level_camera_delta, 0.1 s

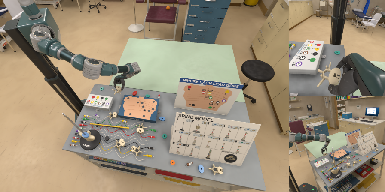R -247 897 723, -24 87 -42, -88 -1 48, 30, tips 15 15 124, 15 76 125, 6 44 65, -9 41 58, -21 40 52. Base. Camera 969, -4 82 58, 100 5 0

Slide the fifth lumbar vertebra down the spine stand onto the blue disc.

R494458498502522503485t501522496i502478495m500500499r499501498l500501499
